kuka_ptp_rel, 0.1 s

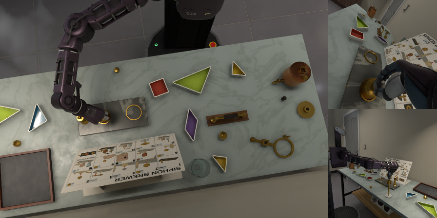R joints 69 66 -73 62 121 -76 -81, 491 -392 86, 0 0 -100, 35 94 0, 22, tips 13 22 105, 20 56 105, 5 56 105, -8 35 48, -18 35 43. Torso joints 630. Base. Camera 677 -135 1266, -18 0 -98, -1 100 0

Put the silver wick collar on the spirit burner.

PTP_REL {A1 -0.24, A2 -0.13, A3 0.01, A4 -0.11, A5 0.02, A6 0.20, A7 -0.14}
GRIP(7.1)
